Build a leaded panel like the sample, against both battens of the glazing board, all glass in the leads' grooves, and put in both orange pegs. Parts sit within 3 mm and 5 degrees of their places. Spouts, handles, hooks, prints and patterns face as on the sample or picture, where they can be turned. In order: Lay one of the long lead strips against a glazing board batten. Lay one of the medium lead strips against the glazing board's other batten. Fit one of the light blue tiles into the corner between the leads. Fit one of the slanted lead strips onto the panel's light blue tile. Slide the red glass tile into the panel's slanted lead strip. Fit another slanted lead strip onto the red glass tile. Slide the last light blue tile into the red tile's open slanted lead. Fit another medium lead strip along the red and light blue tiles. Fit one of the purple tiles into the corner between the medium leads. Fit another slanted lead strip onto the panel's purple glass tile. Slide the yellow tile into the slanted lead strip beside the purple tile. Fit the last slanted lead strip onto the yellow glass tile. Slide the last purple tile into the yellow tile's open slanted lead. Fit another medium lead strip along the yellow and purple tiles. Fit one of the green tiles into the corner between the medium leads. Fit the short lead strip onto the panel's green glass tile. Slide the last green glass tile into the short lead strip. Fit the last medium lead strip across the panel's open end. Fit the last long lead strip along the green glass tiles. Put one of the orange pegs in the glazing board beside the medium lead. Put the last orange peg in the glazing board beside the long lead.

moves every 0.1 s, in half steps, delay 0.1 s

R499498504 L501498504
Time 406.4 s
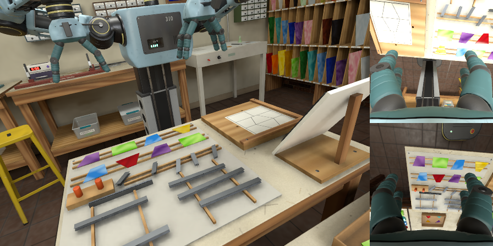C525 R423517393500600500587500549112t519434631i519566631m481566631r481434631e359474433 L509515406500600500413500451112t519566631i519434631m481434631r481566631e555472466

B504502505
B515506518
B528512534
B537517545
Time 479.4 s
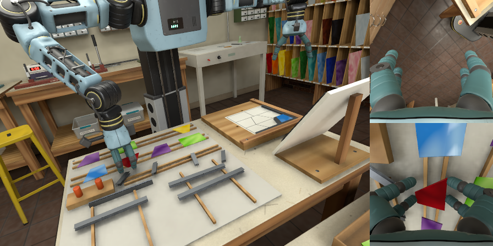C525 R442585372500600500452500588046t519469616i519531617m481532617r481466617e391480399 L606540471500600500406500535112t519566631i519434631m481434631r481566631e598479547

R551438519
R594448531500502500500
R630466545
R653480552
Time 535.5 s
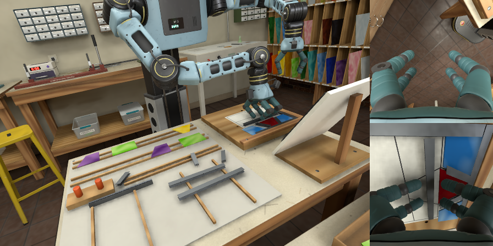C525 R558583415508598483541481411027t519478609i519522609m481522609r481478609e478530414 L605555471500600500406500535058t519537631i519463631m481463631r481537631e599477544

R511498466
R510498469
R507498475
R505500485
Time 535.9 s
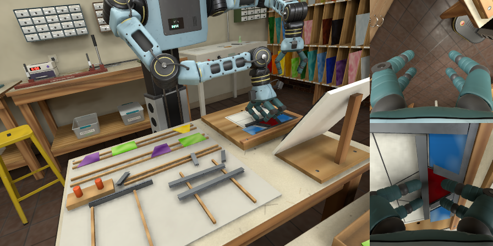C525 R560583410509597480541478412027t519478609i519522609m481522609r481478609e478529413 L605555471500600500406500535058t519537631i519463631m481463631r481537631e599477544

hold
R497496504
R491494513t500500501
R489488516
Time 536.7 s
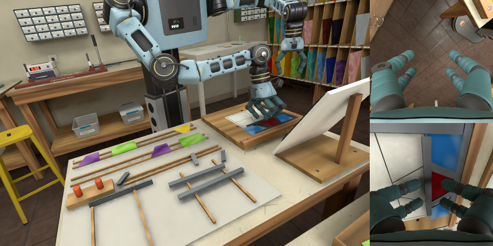C525 R560580410510597480541477412028t519478609i519522609m481522609r481478609e478529413 L605555471500600500406500535058t519537631i519463631m481463631r481537631e599477544

hold
hold
R494488499500492502500t500494503i500507504m500506504r500494504
R484478497502482502500t500487508i500513509m500513509r500487509
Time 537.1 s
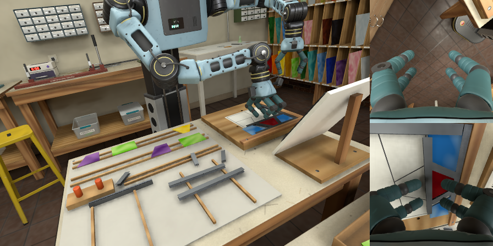C525 R560580411510597480541478412028t519478609i519522609m481522609r481478609e478529413 L605555471500600500406500535058t519537631i519463631m481463631r481537631e599477544

R457474491501464504500r500488508
R424478484503448507500
R384486478504432511500e396504432
R357490473505420513500e371494423
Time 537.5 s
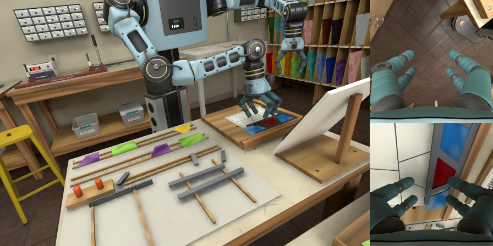C525 R553576409511598483558479421052t519466617i519534617m481534617r481466617e473529409 L605555471500600500406500535058t519537631i519463631m481463631r481537631e599477544

R339492469505412515500
R331492468505406517500
R329492467505404517500
R329492467505404517500
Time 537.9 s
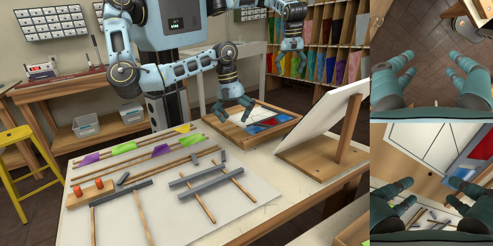C525 R528575405511599490589486457053t519465617i519535617m481535618r481465617e451528397 L605555471500600500406500535058t519537631i519463631m481463631r481537631e599477544

R329494467507404518500
R327494467507404518500
R327496467507404518500
R329498469505406515500
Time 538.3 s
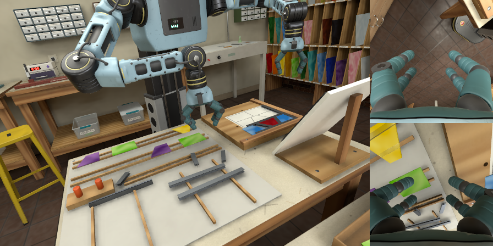C525 R502574400506600497600494508053t519465617i519535617m481535618r481465617e426517390 L605555471500600500406500535058t519537631i519463631m481463631r481537631e599477544

R331500470503406513500
R333500470500404508500
R335502470501404504500
R335502470500404502500
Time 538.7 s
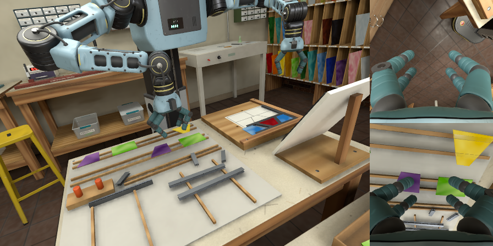C525 R475574395501600499582499557053t519465617i519535617m481535618r481465617e404499392 L605555471500600500406500535058t519537631i519463631m481463631r481537631e599477544

R335504468500404502500
R337506469500404502500
R337506469500402502500
R337506469500402502500e481390551
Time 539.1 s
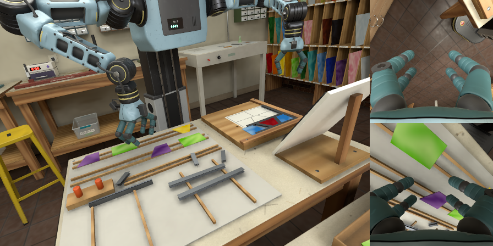C525 R449576390501600500543499590053t519465617i519535617m481535618r481465617e391475400 L605555471500600500406500535058t519537631i519463631m481463631r481537631e599477544

R337506469498404502500
R341506470498406500500
R355506472498414502500
R373504474498424502500
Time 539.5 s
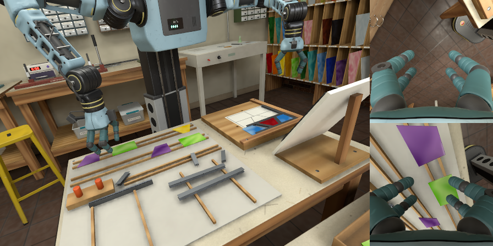C525 R427577386501600501498499600053t519465617i519535617m481535618r481465617e389459407 L605555471500600500406500535058t519537631i519463631m481463631r481537631e599477544

R402504480498442502500
R429502486500458502500
R458500494
R478500498500488502500
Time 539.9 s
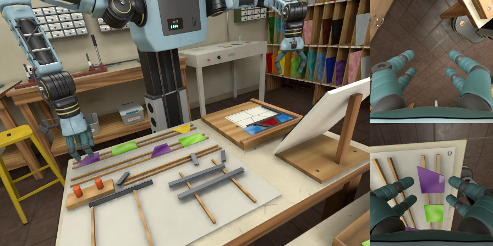C525 R409578382501600500462500592053t519465617i519535617m481535618r481465617e390453409 L605555471500600500406500535058t519537631i519463631m481463631r481537631e599477544

hold
hold
hold
hold
hold
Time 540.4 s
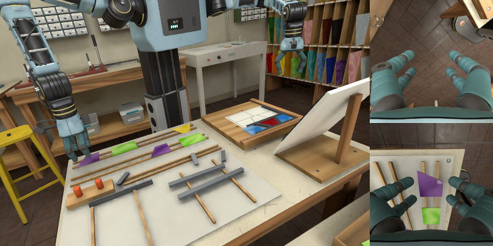C525 R407578382500600500459500591053t519465617i519535617m481535618r481465617e390453409 L605555471500600500406500535058t519537631i519463631m481463631r481537631e599477544

R502498502
R503500505
hold
hold
hold
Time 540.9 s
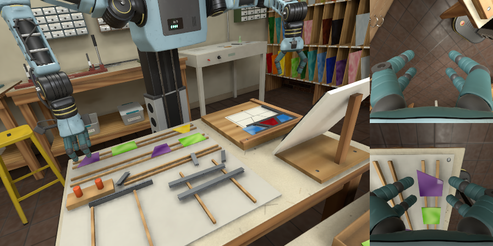C525 R407578382500600500459500591053t519465617i519535617m481535618r481465617e390453409 L605555471500600500406500535058t519537631i519463631m481463631r481537631e599477544

hold
R500512500500498498500
R500524500
R500534498
R498538500
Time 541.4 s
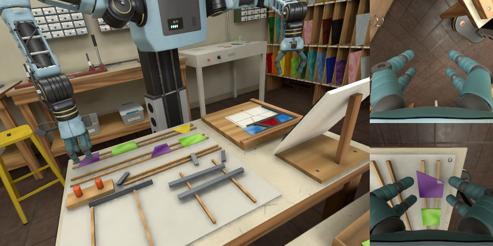C525 R408580382501600500458500591053t519465617i519535617m481535618r481465617e390454408 L605555471500600500406500535058t519537631i519463631m481463631r481537631e599477544

R498536500
R500530502
R500518502
hold
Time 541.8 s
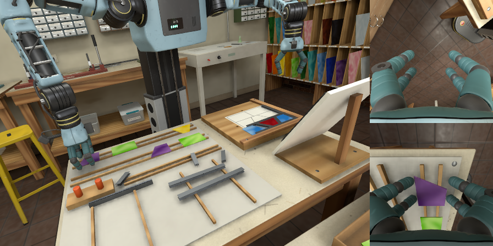C525 R407585382501600501458500591053t519465617i519535617m481535618r481465617e390460405 L605555471500600500406500535058t519537631i519463631m481463631r481537631e599477544

R500502502
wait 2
Rt500501500i500498500m500498500r500502500
Rt500504499i500495499m500495499r500506499
hold
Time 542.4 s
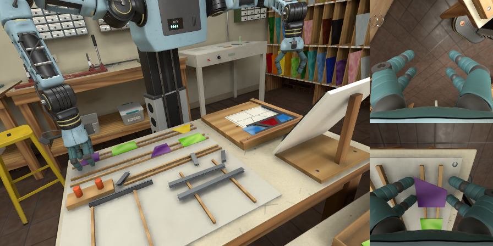C525 R407586382500600500458500591053t519465617i519534617m481534618r481466617e390460405 L605555471500600500406500535058t519537631i519463631m481463631r481537631e599477544

Ri500495499m500495499
Rr500504499
Rm500495499
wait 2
R500486502 L491500496494506499500t500502500i500498500m500498500r500502500
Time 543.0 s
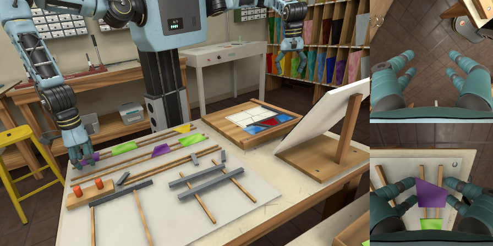C525 R407586382500600501458500591044t519468617i519529616m481534617r481468617e390460405 L605555471500600500406500535058t519537631i519463631m481463631r481537631e599477544

R502468500 L480500488486512497500
R518446504506504499500 L464502474473524494500
R541432510515510497500 L449504461458536494500
R585438521532520492500 L433506448447548491500
